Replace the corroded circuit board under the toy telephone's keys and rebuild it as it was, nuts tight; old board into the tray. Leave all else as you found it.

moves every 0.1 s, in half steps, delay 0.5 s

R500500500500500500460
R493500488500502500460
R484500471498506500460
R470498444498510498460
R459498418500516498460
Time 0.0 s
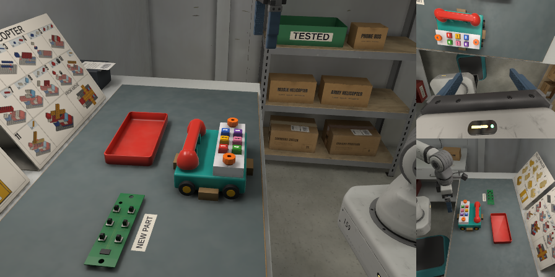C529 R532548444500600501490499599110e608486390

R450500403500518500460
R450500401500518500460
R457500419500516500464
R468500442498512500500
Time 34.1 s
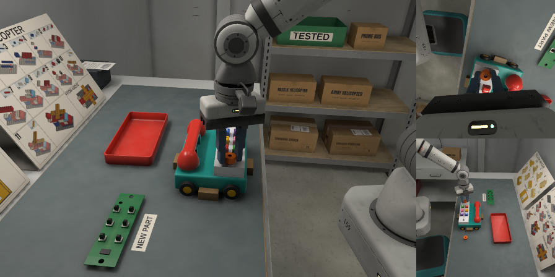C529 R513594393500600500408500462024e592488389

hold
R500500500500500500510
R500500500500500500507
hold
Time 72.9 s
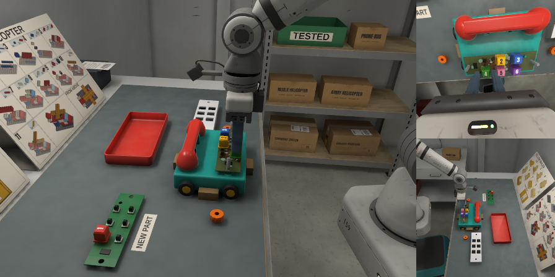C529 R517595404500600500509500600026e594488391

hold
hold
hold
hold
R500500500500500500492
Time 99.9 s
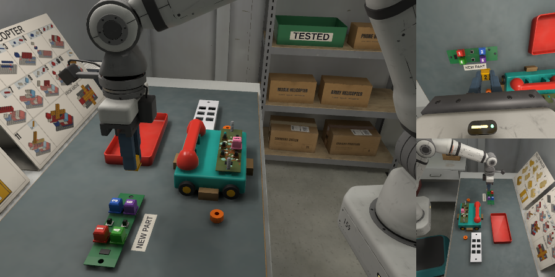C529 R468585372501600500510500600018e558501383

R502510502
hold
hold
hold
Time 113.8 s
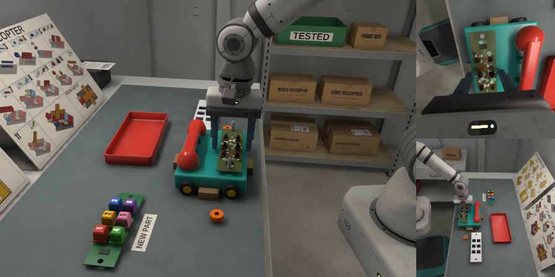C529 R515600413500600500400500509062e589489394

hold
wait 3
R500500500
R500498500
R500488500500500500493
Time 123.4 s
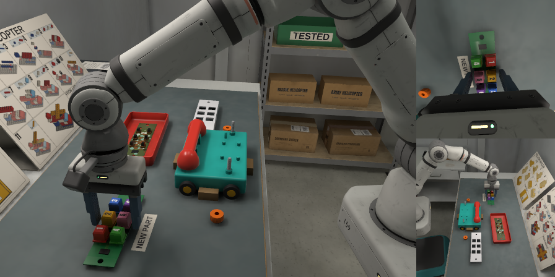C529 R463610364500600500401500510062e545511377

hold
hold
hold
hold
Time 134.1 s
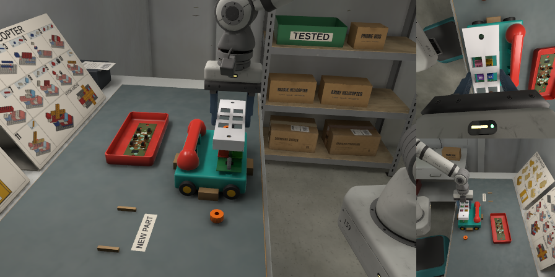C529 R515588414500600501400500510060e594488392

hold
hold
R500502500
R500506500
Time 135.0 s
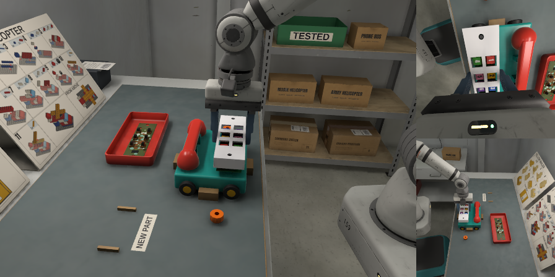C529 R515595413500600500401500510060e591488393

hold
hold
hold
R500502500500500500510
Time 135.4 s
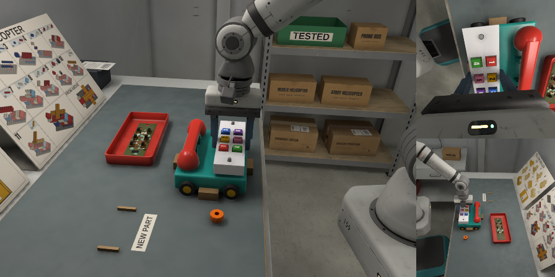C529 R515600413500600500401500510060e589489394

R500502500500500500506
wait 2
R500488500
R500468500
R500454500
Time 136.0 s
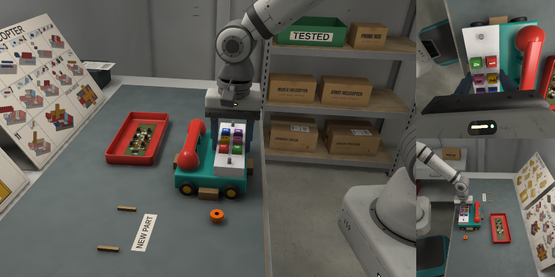C529 R515600413500600500401500510060e588489394

R500454500
R498466502
R500482502
hold
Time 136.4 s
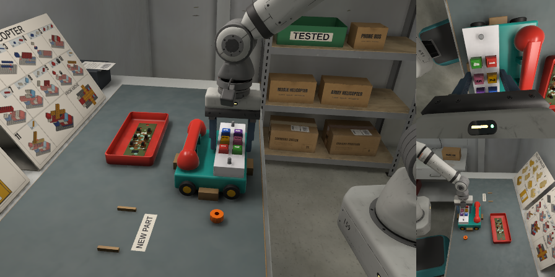C529 R515599413500600500401500510066e589489394

hold
hold
R500480504500498500470
R499460516500492500500
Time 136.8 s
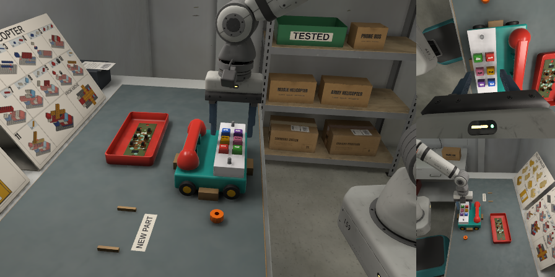C529 R515590413500600500401500510066e593488392

R500468560500476500500
R499490604500462500500
R498502628500454500500
R501504632500452500500
R502516628500448500500
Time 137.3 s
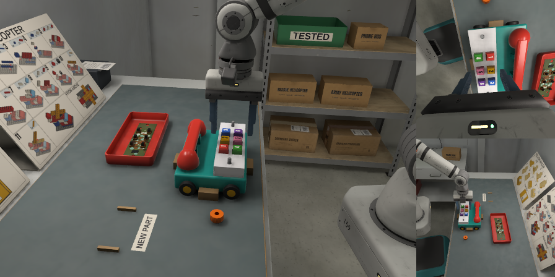C529 R515589414500600500400500509066e594488392

R499536616500446500500
R499574576500446502500
R500602534502450502500
R503596508502466500500
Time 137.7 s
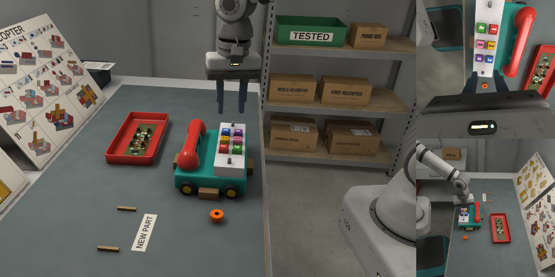C529 R515585432500600500401500485036e591488397

R502566500502482500500
R500532500
hold
R500500500500500500500
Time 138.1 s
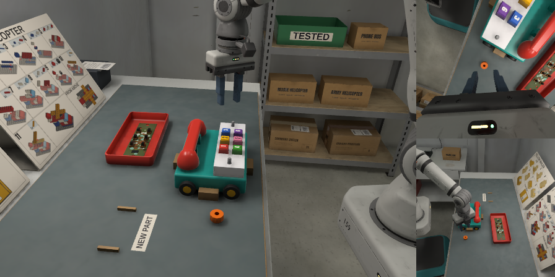C529 R515596456500600499416499446036e580493410

hold
R500502500
R500518500
R500530498
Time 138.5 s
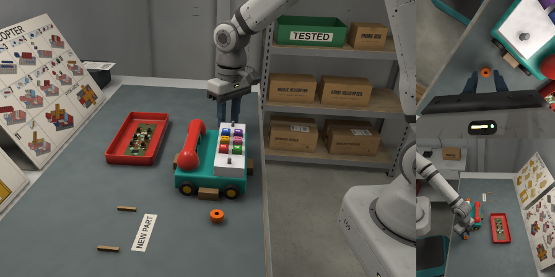C529 R515607456500600500424500436036e576495412

R500524498
hold
R502500500
hold
R500500500500500500483
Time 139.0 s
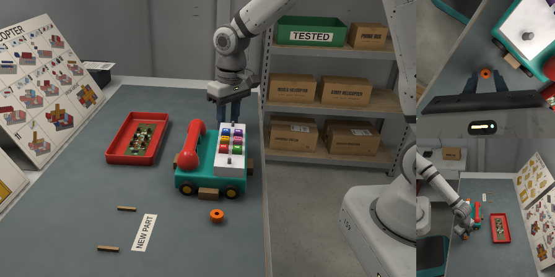C529 R515610456500600500424500436036e575496413

R500500500
hold
hold
R500496500
R500478500
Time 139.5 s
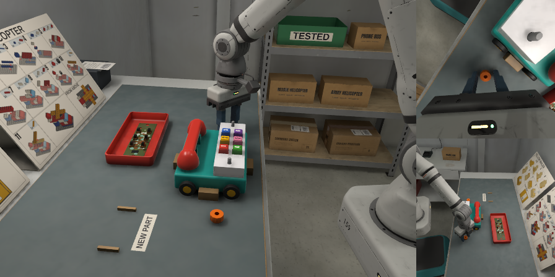C529 R515612456500600500424500436036e574496414

R500454500500498500492
R500424500500494500500
R500404494500490500500
R502402468500486500500
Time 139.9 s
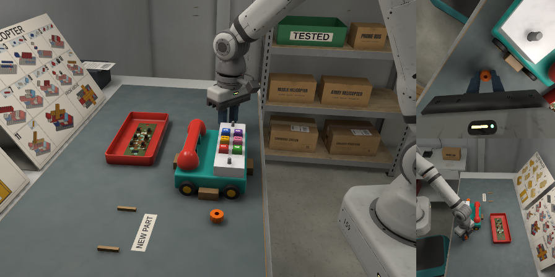C529 R515612456500600500424500436024e574496414

R506416435500484500500
R508450409500484500500
R508484399498486500500
R505514424498490500500
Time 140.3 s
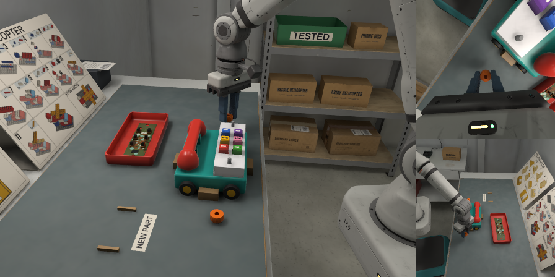C529 R515600456500600500425500433024e578494411

R503528460498494500500
R501522486
R500508496500498500500
hold
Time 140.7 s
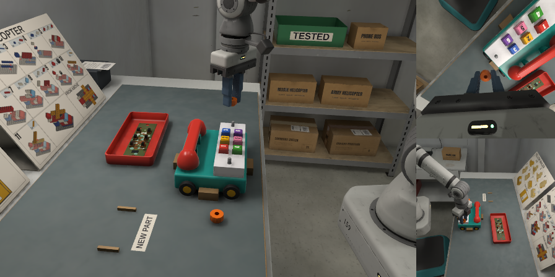C529 R517586441500600501433500425024e589489401

hold
R500508502
R500516500
R500518500
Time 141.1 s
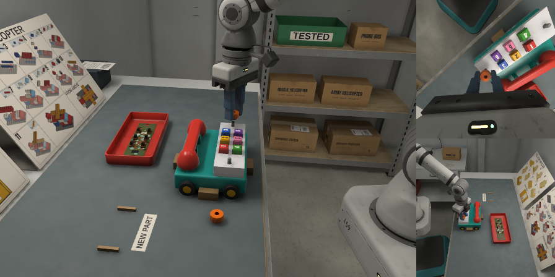C529 R517590433500600500437500423024e591489397

R500516500500508500500
R500510500500550500500
R500504500500596500500
R500502500500618500500
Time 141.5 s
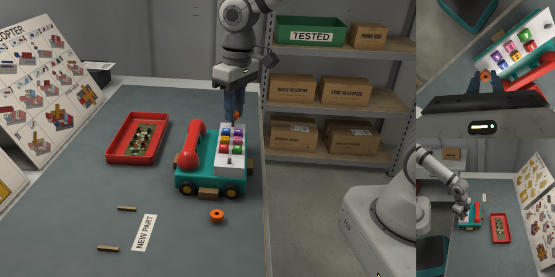C529 R517591433500600500437500422024e590489398

R500502500500622498500
R500502500500622498500
R500502500502624498500
R500502500502624498500
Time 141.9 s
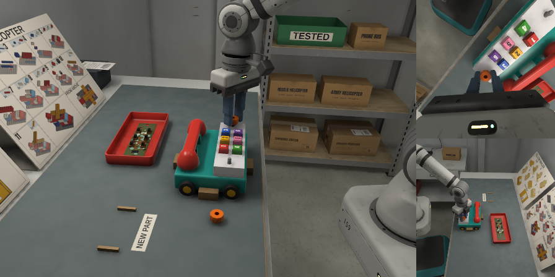C529 R517593433500600500414500449024e589489398

R500502500500622498500
R500502500500622498500
R500502500500622498500
R500502500500622498500
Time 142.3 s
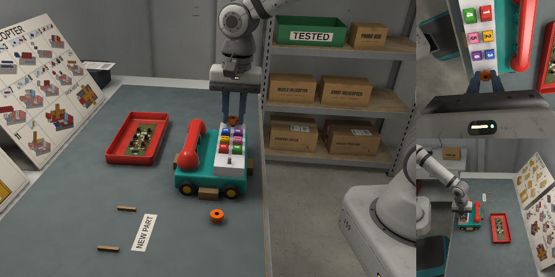C529 R517593433500600500403500524024e589489398

R502502500500622498500
R502502500500622498500
R502502500500622498500
R500502500500622498500
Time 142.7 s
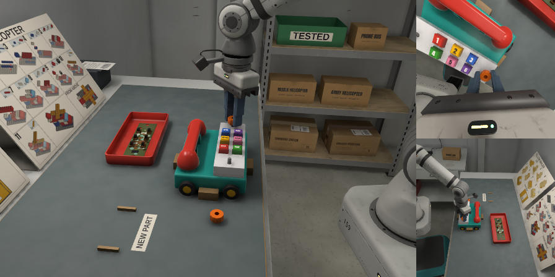C529 R517594433500600500468500595024e589489398

R500502500500622498500
R500502500500622498500
R500502500500622498500
R500502500500622498500
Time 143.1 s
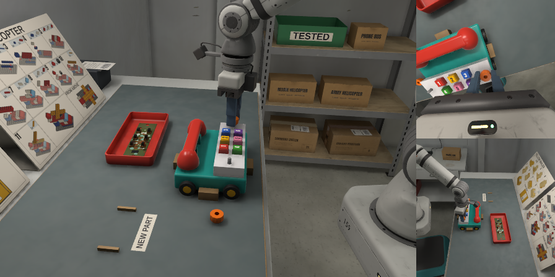C529 R517594433500600500544500590024e589489398

R500502500500622498500
R500502500500622498500
R500502500500624498500
R500502500500624498500
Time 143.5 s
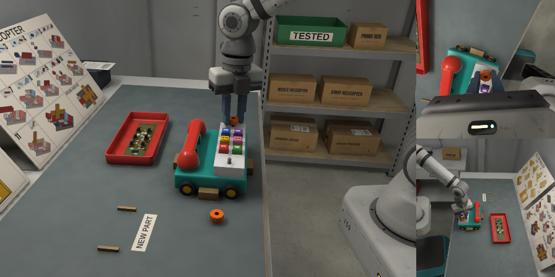C529 R517594433500600500598500522024e589489398

R500502500500622498500
R500502500500622498500
R500502500500614498500
R500502500500572498500
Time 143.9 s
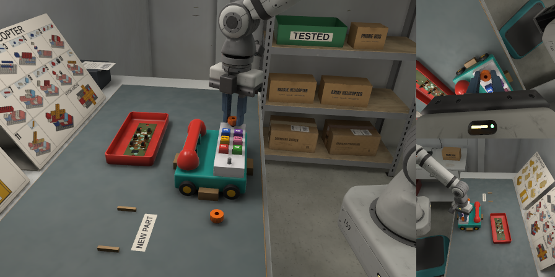C529 R517594433499600500578500438024e589489398

R500502500500528498500
hold
hold
R500502500500498500510
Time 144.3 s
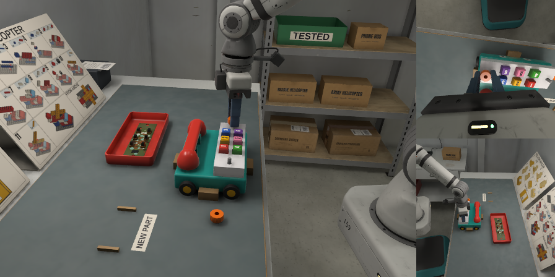C529 R517594433499600500500500400024e589489398

R500502500500498500507
hold
hold
R500500500500492498500
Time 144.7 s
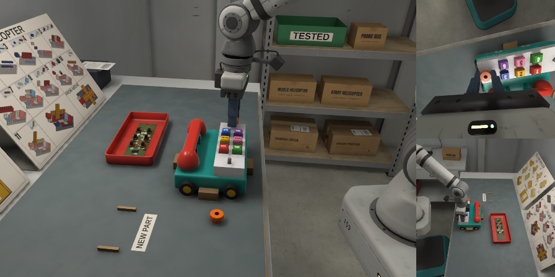C529 R517594433500600500478500402024e589489398

R500498500500450500500
R500498500500406500500
R500498500500382500500
R500500500498378500500
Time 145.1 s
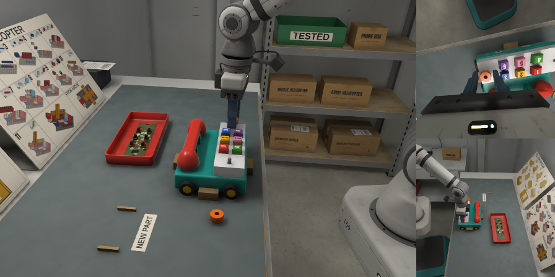C529 R517594433500600500479500402031e589489398

R500500500498378500500
R500500500498378502500
R500500500500378502500
R500500500500378500500
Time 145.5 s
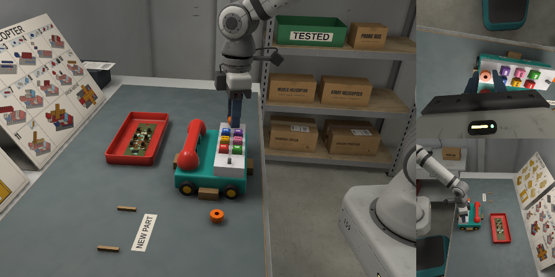C529 R517594433500600500524500403031e589489398

R500498500500378500500
R500500500498378500500
R500500500498378500500
R500500500500378500500
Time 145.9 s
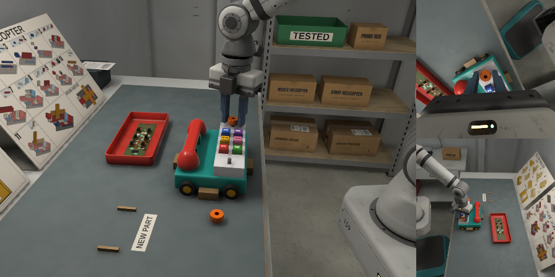C529 R517594433500600500591500458031e589489398

R500500500500378500500
R500500500500378500500
R500500500498378502500
R500500500498378502500
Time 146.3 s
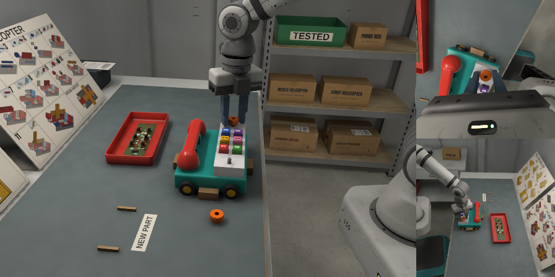C529 R517594433500600500584500554031e589489398

R502498502500378500500
R500500500500378500500
R500500500500378500500
R500500500500386502500
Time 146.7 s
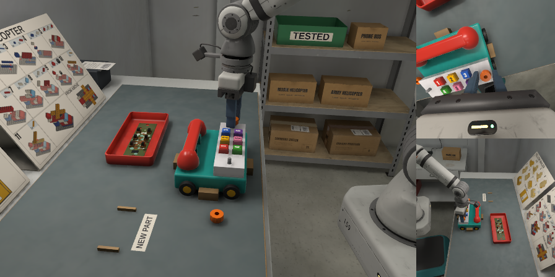C529 R517594433500600500521500598031e589489398

R500498500500428500500
R500500500500472500500
hold
hold
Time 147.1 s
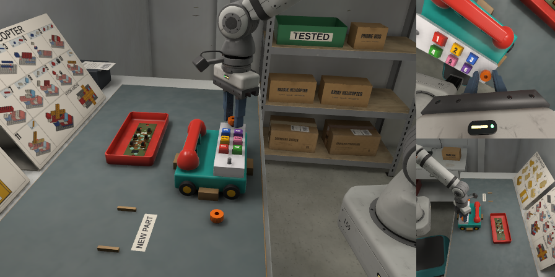C529 R517594433500600500429500570031e589489398

R500498500500502500488
hold
hold
hold
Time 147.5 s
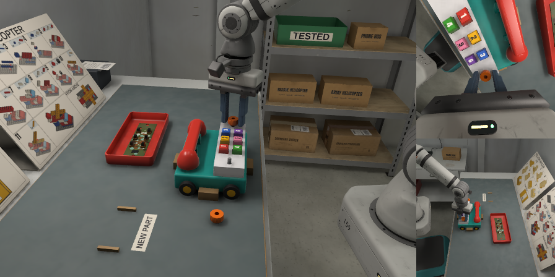C529 R517594433500600500410500543031e589489398

R500500500500508500500
R500500500500550500492
R500500500500594500500
R500500500500616500500
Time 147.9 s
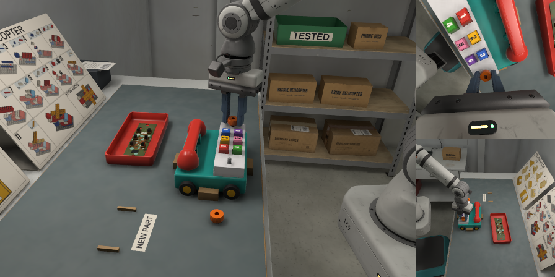C529 R517594433500600500410500544024e589489398

R500500500500622500500
R500500500500622498500
R500500500500622498500
R500500500500622498500
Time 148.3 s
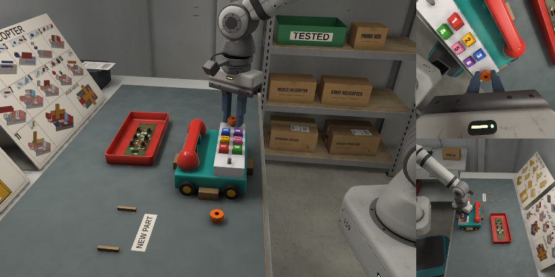C529 R517594433500600500424500564024e589489398

R500500500500622498500
R500500500502622498500
R500500500502622498500
R502500500500622500500
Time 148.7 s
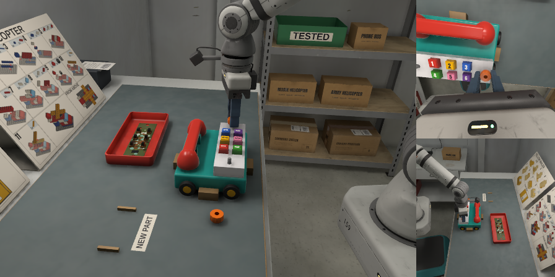C529 R517594433500600500501500600024e589489398

R502500500500622500500
R500500500502622498500
R500500500500622498500
R500500500500622498500
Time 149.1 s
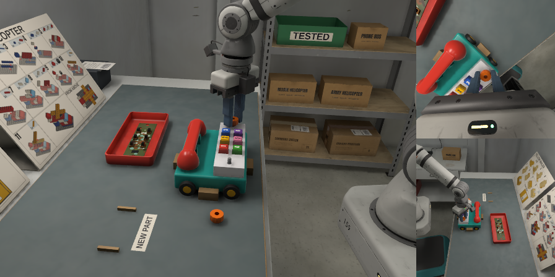C529 R517594433500600500585500553024e589489398

R500500500500622498500
R500500500500622498500
R500502500500624498500
R500502500500624498500
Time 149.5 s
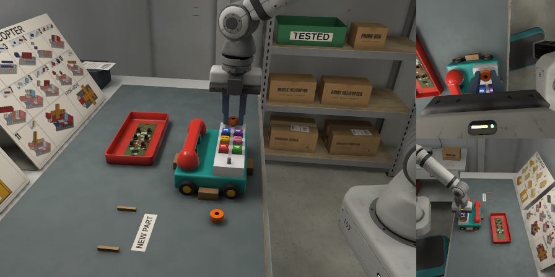C529 R517594433500600500597500478024e589489398

R500500500500614498500
R500500500500572498500
R500500500500528500500
hold
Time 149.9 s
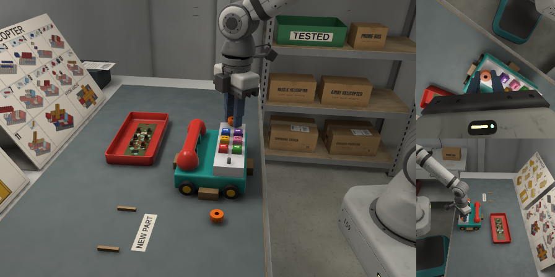C529 R517594433500600500544500410024e589489398

hold
R500500500500500500510
R500500500500500500507
hold
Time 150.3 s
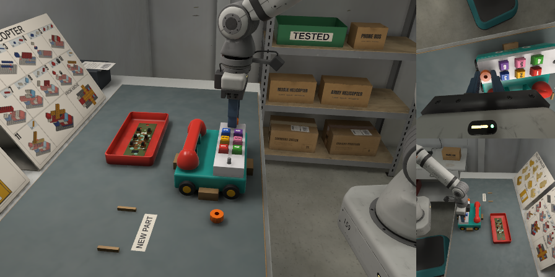C529 R517594433500600500479500402024e589489398

hold
R500500500500490500500
R500500500500450500500
R500500500500406500500
R500500500500384500500
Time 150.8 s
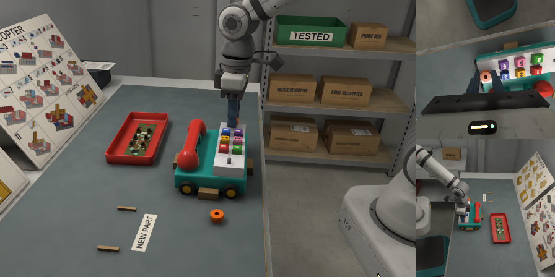C529 R517594433500600500478500402030e589489398

R500500500498378500500
R500500500498378500500
R500498500498378502500
R502498500500378502500
